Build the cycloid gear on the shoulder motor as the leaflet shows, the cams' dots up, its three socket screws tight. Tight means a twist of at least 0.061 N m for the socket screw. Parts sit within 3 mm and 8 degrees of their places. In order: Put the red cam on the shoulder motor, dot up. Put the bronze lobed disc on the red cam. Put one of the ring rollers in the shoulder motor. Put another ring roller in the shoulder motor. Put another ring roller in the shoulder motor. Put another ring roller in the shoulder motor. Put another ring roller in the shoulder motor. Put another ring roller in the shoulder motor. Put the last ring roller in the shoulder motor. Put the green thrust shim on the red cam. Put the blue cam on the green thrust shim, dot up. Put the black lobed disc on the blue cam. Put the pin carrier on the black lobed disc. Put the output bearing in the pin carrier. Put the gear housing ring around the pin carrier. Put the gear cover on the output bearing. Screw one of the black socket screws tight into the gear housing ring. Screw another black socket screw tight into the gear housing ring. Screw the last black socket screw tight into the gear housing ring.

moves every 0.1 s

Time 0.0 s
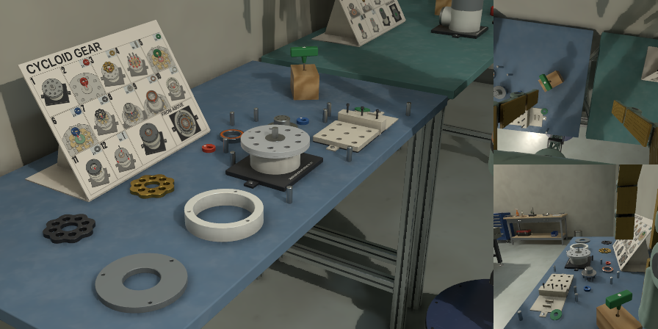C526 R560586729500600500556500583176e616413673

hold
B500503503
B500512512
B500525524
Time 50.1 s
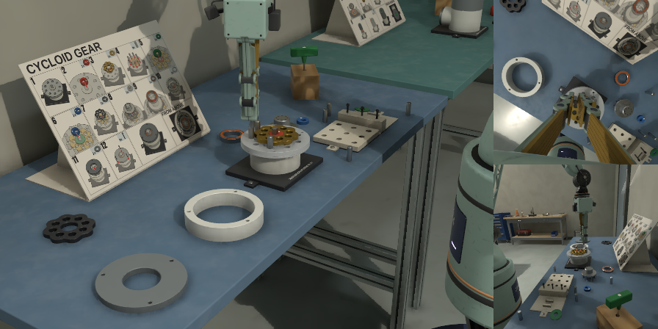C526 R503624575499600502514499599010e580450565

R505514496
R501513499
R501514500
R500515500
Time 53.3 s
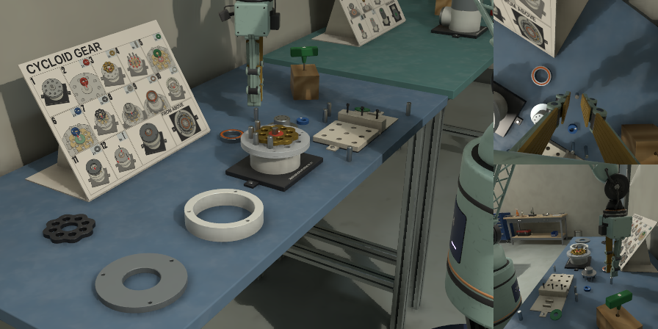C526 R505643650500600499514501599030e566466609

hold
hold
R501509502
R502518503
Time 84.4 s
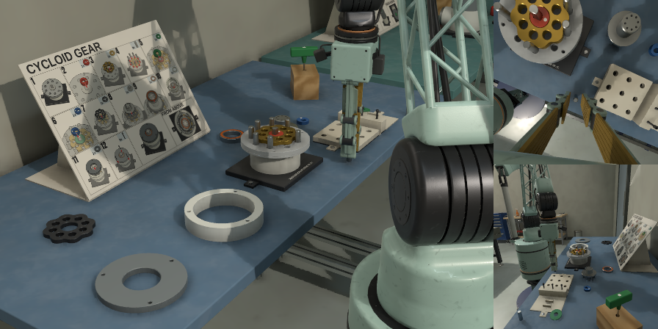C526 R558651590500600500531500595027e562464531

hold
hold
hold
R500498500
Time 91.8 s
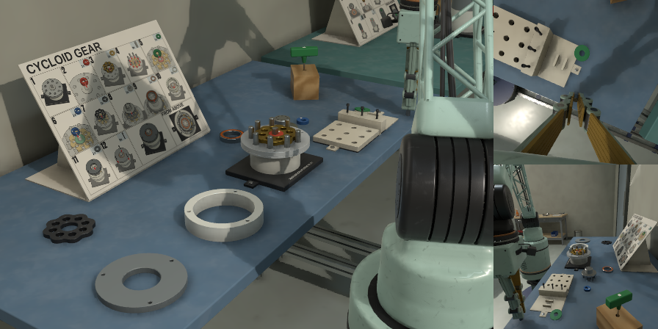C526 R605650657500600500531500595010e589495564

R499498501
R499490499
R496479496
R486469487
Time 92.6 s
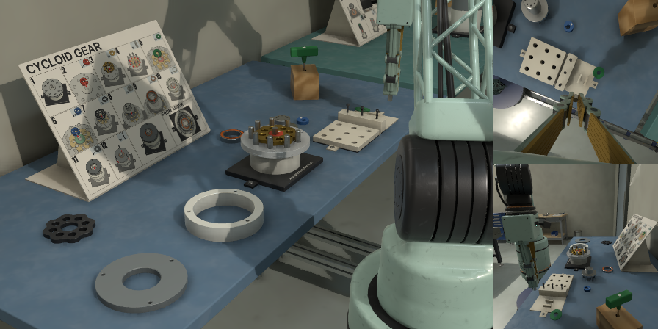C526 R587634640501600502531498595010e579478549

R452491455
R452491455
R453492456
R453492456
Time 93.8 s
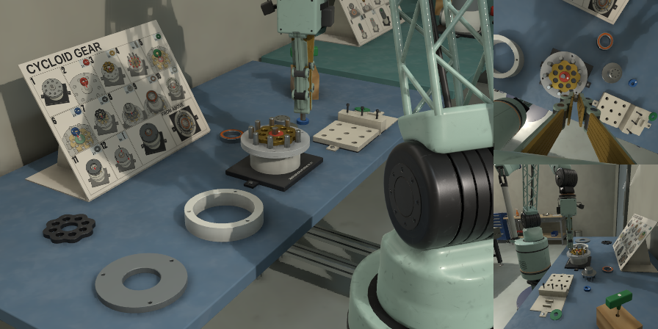C526 R530624587502600502531498595010e551453509

R489509490
R496513497
R500513500
R501514501
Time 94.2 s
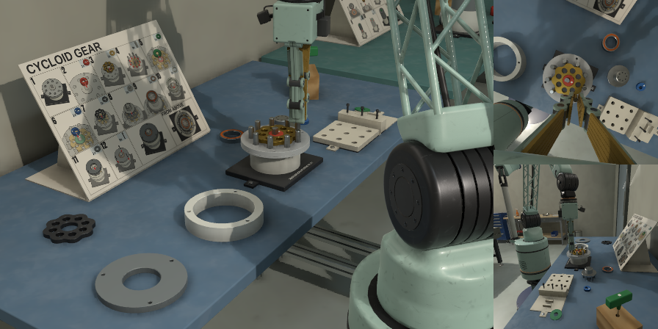C526 R528630585500600499531500595010e549455511

R500514500
R499513500
R500510500
R500505500
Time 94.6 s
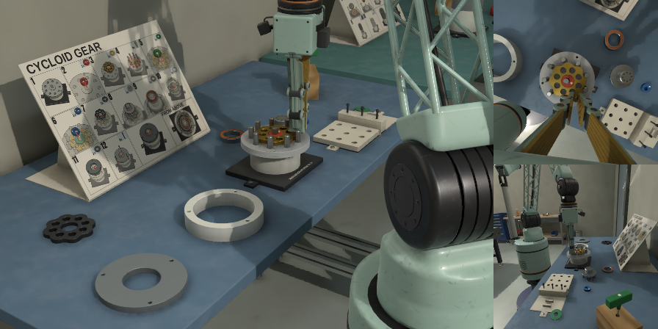C526 R528634585500600500531500595010e548457516

hold
hold
hold
R500501500500500500510
R500501500500500500508
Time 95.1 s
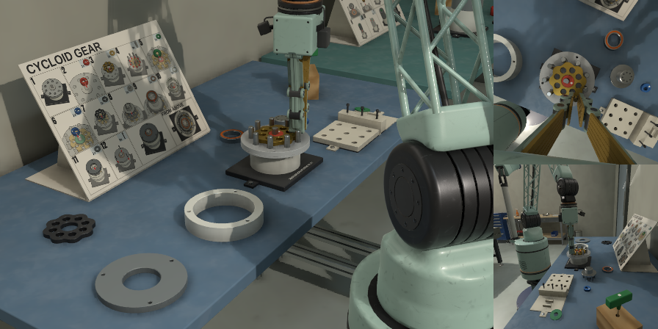C526 R528634585500600500531500595010e548457515

hold
hold
hold
hold
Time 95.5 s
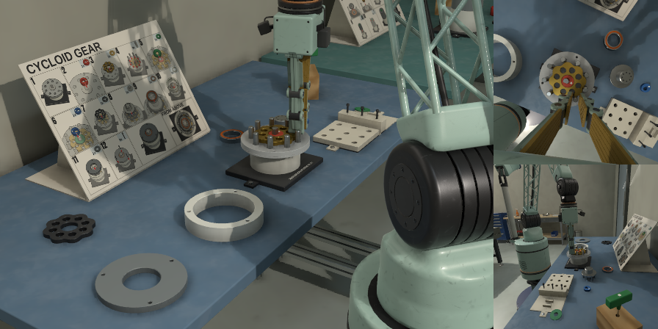C526 R528634585500600500531500595018e548457515

R500496500
R501487502
R505480509500505500531
R512479520500513500500
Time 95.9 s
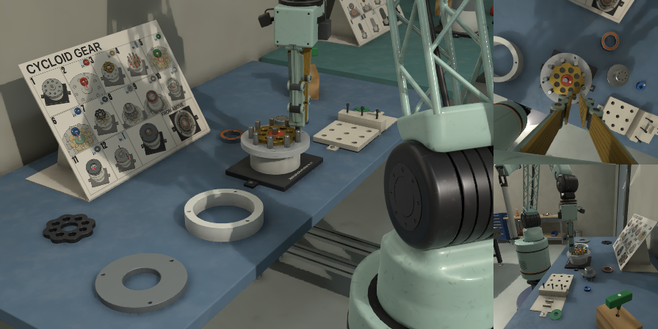C526 R529629587500600500533500594019e549455512

R520488534499522500500
R527502546499530500500
R531513552499534500500
R533515553499535500500
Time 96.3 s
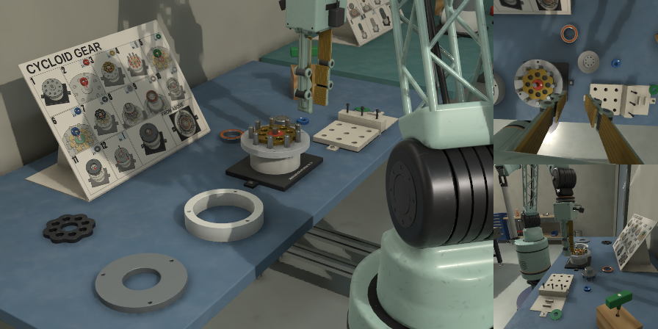C526 R539628605499600498569502573050e555461524

R533514554500534499500
R533515554501534499500
R532515553501534498500
R533515553501534498500
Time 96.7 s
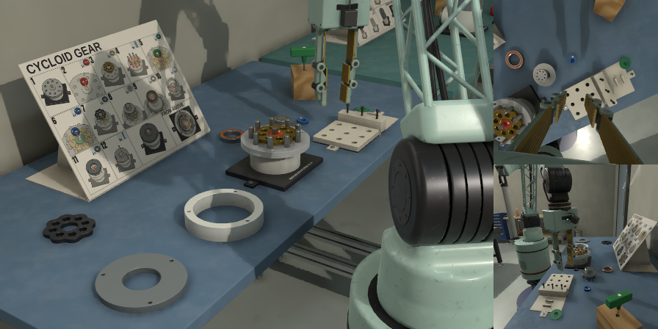C526 R553634628498600496596503529050e561472542

R532516554502535498500
R533515554502535498500
R532515552501533498500
R531515550501532498500
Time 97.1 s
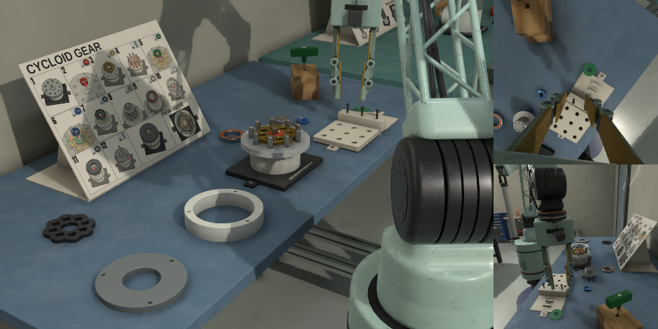C526 R567640651498600495597501477050e569487559

R526515543502528499500
R519515532502522499500
R513516520502514499500
R506517510502506499500
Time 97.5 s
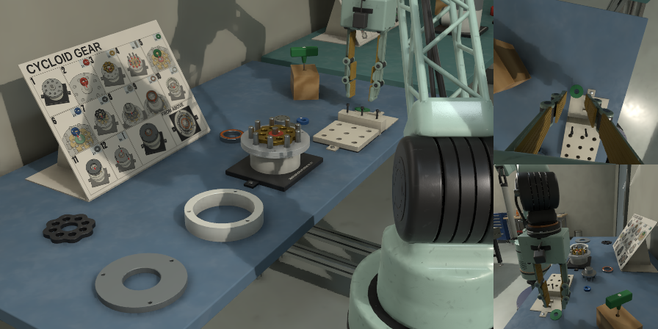C526 R576646666497600494584499446050e574500570

R503512505
R501506502
hold
hold
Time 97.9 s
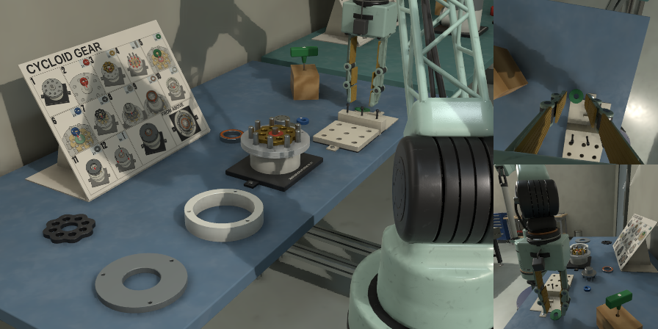C526 R577649667497600496584500445050e574501571

hold
R500507500
R500514499
R500515499
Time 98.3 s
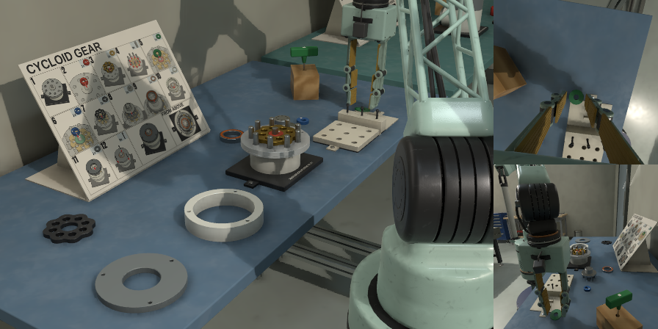C526 R577652667498600496584500445050e574502572

R500510500
R500505500501501500500
R500505500
R500505500500500500487
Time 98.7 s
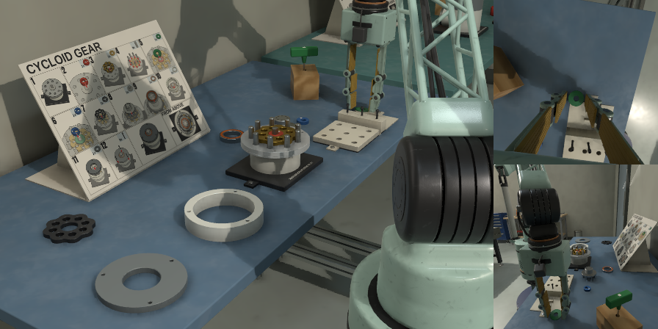C526 R577654667498600496583500445049e574503573

hold
hold
hold
hold
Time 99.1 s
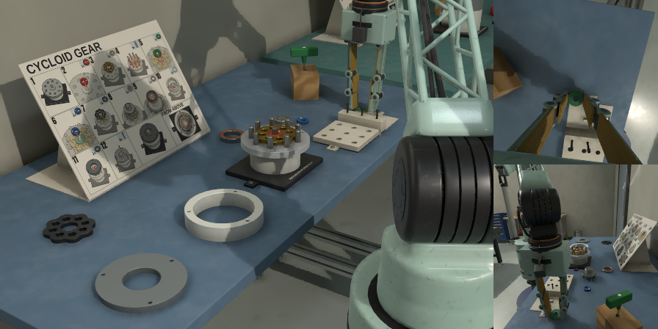C526 R577654666499600495583498445041e574503573

hold
R499505501501500501495
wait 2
R498494500
R496482497
R490466485501500500500
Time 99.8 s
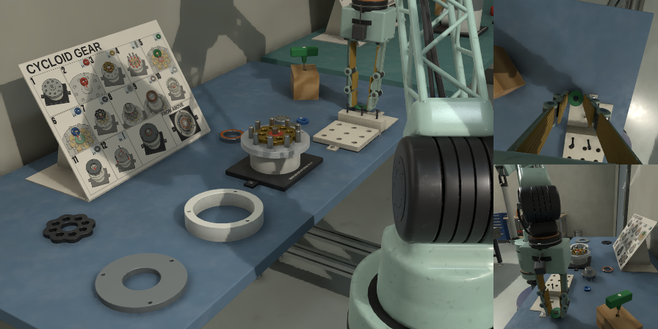C526 R576651666498600496583500445041e574501571

R481459473
R471467460
R465480451499500499500
R461488447
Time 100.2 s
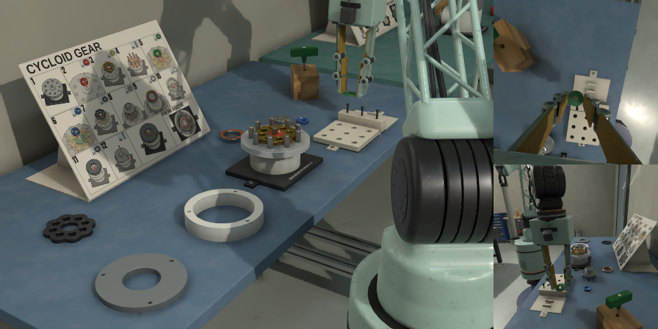C526 R565638650499600499583501445041e567483555

R461488446
R461489447
R461489446498500501500
R461489445
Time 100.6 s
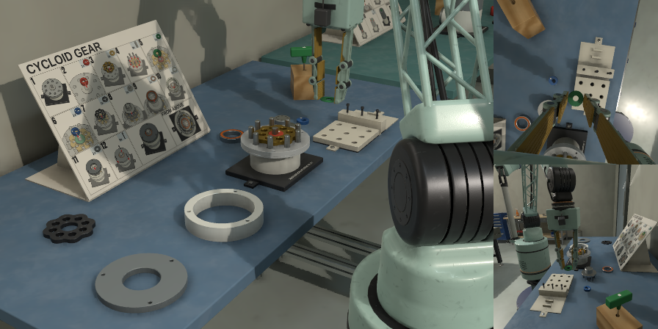C526 R548632626500600501583501445041e558469538

R461489446
R461489447497500500500
R461489446
R462489447498500500500
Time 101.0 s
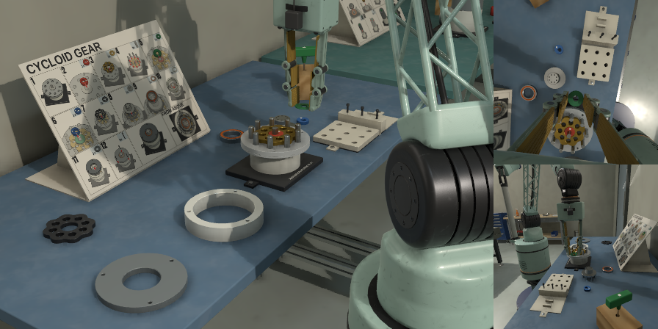C526 R531628603501600501583500444041e550459521

R464491451
R469496458
R476502467
R485509480
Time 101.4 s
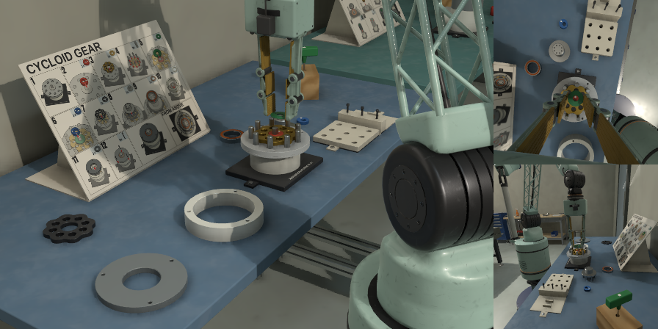C526 R517626584502600502583500444041e544454508

R493513491
R498510498
R500504500
hold
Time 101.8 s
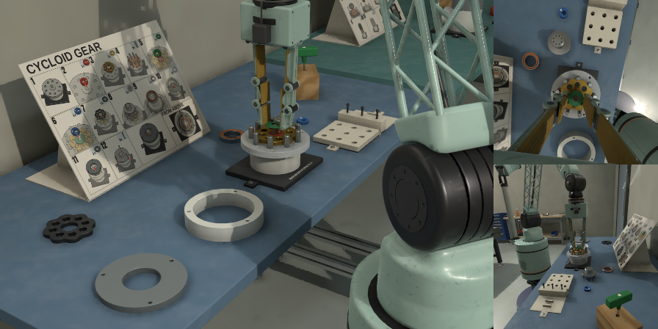C526 R516629581500600500583500444041e543455510

hold
R500506500
R500513500
R500515501
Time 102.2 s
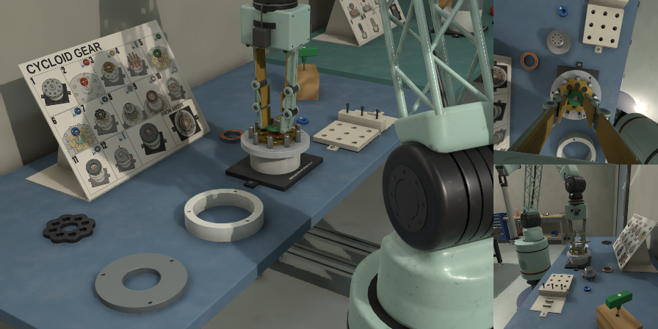C526 R516632581500600499583499444041e542456512

R500511501
R500505500
R500505500
hold
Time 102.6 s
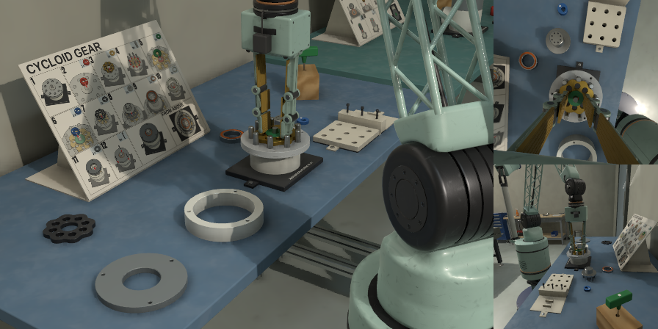C526 R516634582500600500583500444041e542457513

hold
R500500500500500500500
hold
hold
hold
R500500500
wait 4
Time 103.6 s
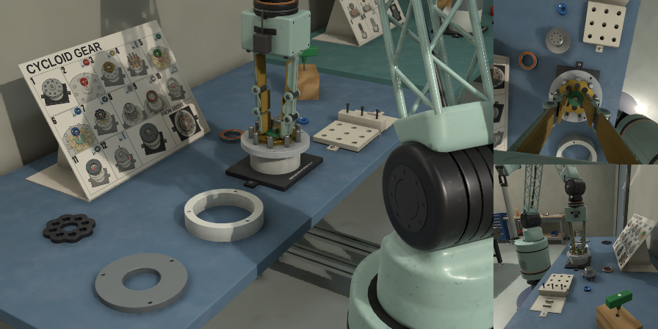C526 R516634581500600500583500444041e542457513

R500500500500500500510
R500500500500500500507
hold
hold
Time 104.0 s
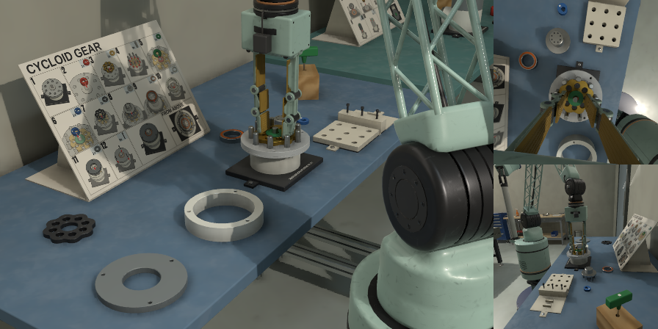C526 R516634581500600500583500444048e542457513

R500496501
R500489502
R503482510
R507477525
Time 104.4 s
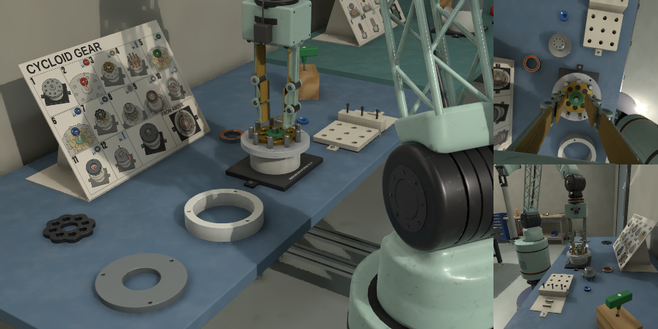C526 R516628585500600501583500445048e543455511

R512484540
R516501551
R518516558
R519520559
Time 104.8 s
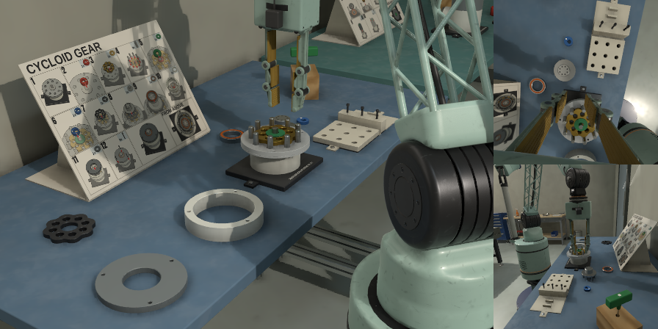C526 R523629607500600498583499444048e546461523

R519518558
R518518559
R518519558
R518520556
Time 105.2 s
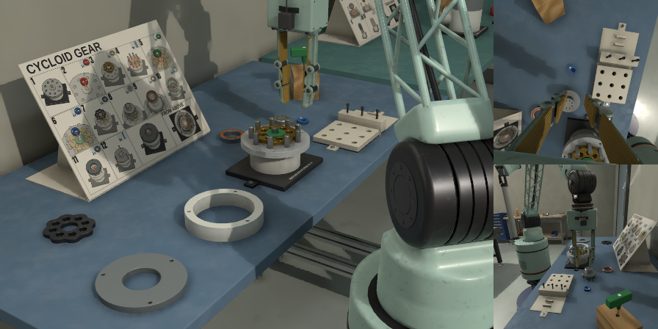C526 R531636632500600497583499445048e548474543

R516522549
R512525537
R508524524
R504520512
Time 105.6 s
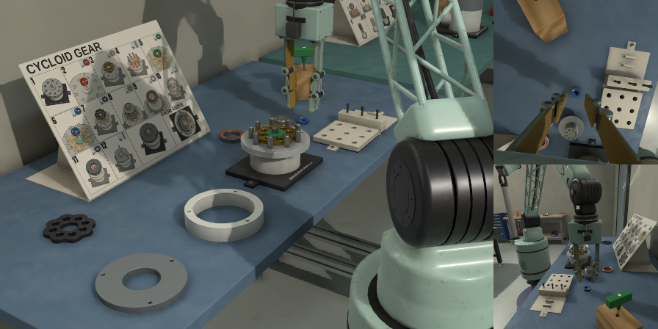C526 R535646646500600498583499445048e550486557

R502514505
hold
hold
hold
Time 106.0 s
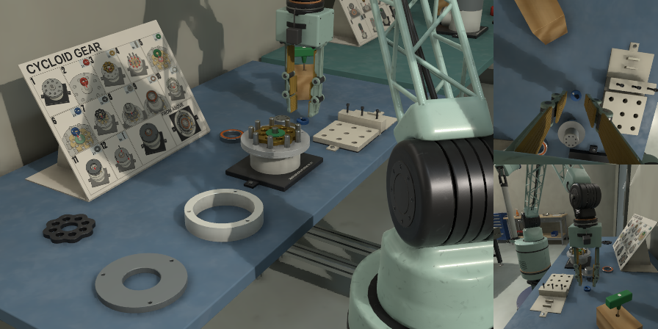C526 R535648647500600500583500444048e550488558

hold
R500508500
R501515500
R501517501
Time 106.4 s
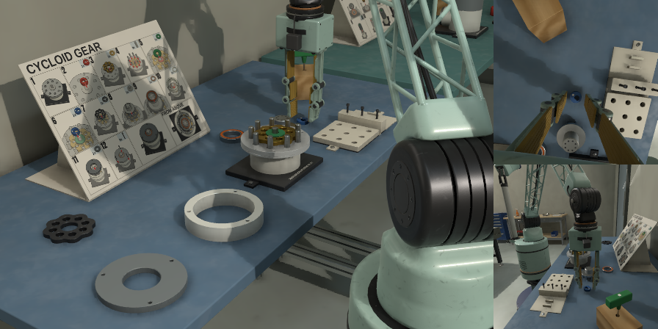C526 R536653647500600500583500444048e550489560

R501512500500499500460
R500506500500500500460
R500501500501500500460
hold
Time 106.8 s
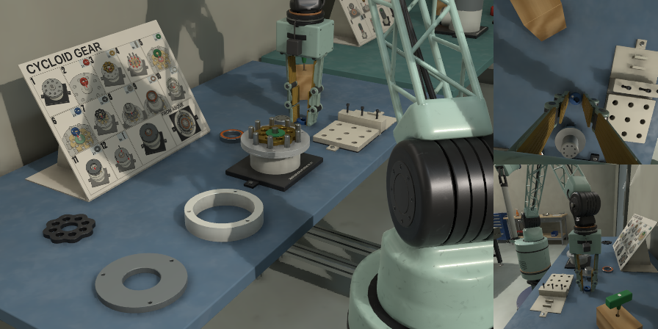C526 R536655647500600500584500445031e549491561

R500500500500500500463
hold
R500498500
R499489499
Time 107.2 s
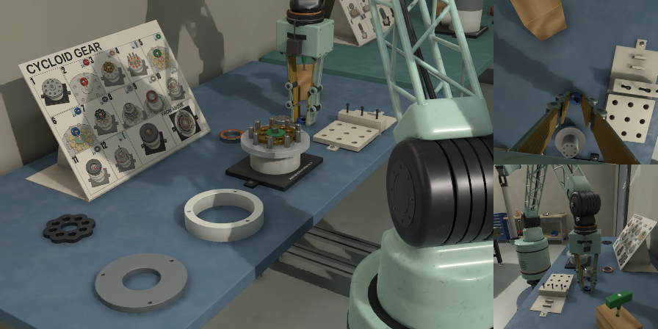C526 R536654647500600500583500445031e549491561

R498479497500499500500
R497470489500493500500
R495469481500485500500
R492472474499475500500
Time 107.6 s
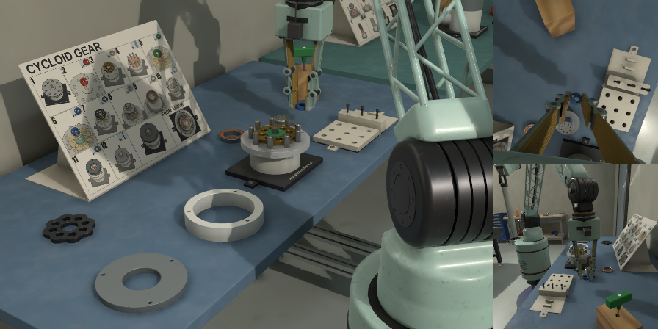C526 R534642641500600502591501459031e550482553

R490479469499467499500
R488485465498464499500
R488486462498464500500
R488488461498465500500
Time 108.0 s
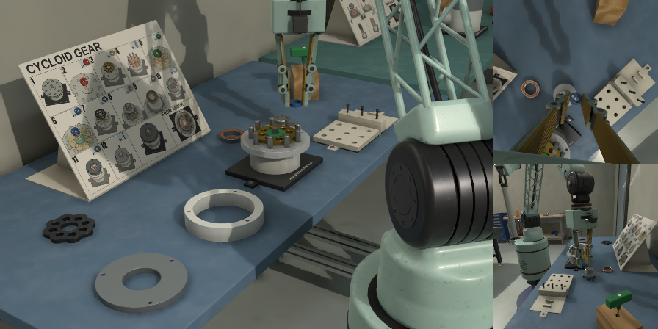C526 R529635626500600502599500513031e548472540

R488487461498464500500
R488487461498464499500
R488487462498464499500
R487487462498464500500
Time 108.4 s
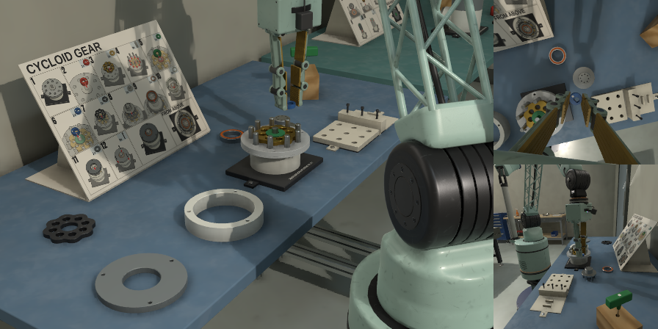C526 R524629609501600502578498563031e546463527

R488488462497465500500
R488488461497465500500
R488488462498465500500
R489490465498465500500
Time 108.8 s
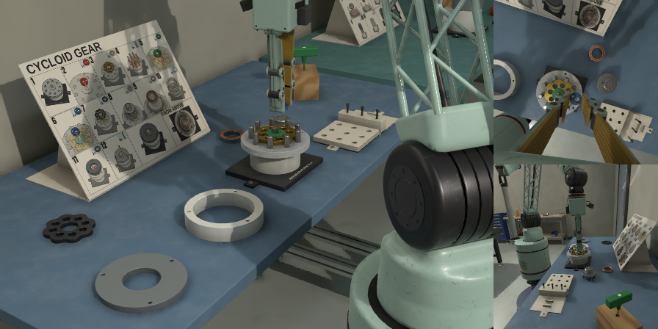C526 R518624592500600502534498594031e545456513

R491494469498467500500
R492502475498474500500
R494507480498482500500
R496514488498491500500
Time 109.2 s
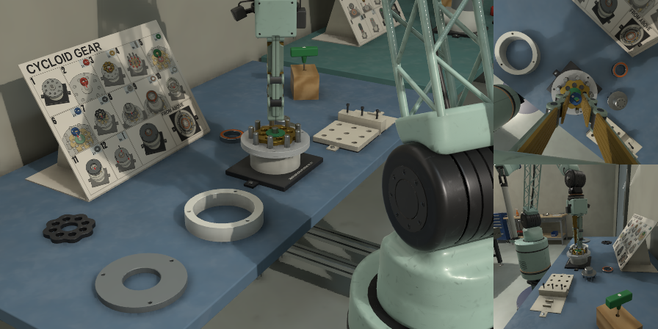C526 R515625582501600501499499600031e544453506

R498514494
R499510498
hold
hold
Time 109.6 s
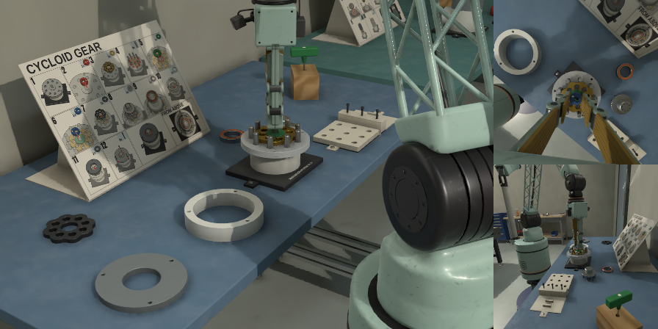C526 R515628581500600500499500600031e543455509

hold
R500504500500498500500
R500509500500496500500
R500512500
